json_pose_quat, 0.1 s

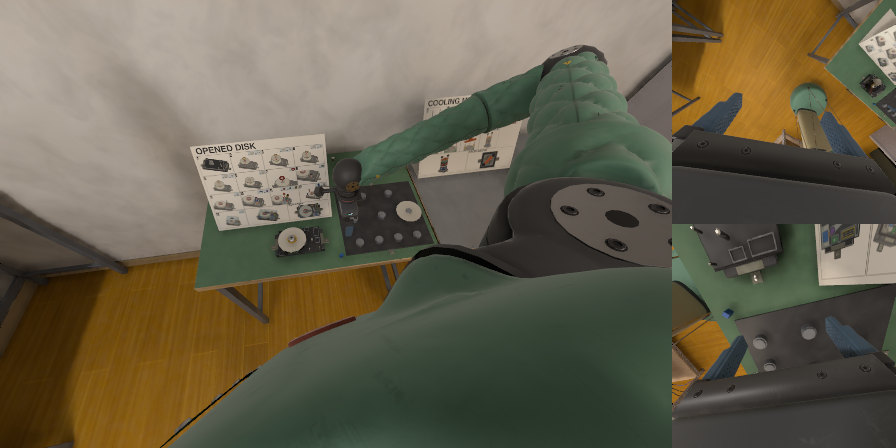R 486 -301 84, 0 1 -100, 92 -39 0, 110. L 548 499 642, 0 0 -100, 0 -100 0, 110. Base. Head -32 58. Camera 119 -35 770, 45 -28 -85, -52 -85 0
{"right": {"position": [0.486, -0.301, 0.084], "rotation": [0.001, -0.833, -0.553, -0.003], "gripper": 0.110}, "left": {"position": [0.548, 0.499, 0.642], "rotation": [0.001, 1.000, 0.000, -0.001], "gripper": 0.110}, "base": [0.000, 0.000, 0.000], "head": [-0.551, 1.008]}

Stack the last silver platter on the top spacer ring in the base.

{"right": {"position": [0.472, -0.356, 0.083], "rotation": [0.001, -0.833, -0.553, -0.002]}, "head": [-0.548, 1.007]}
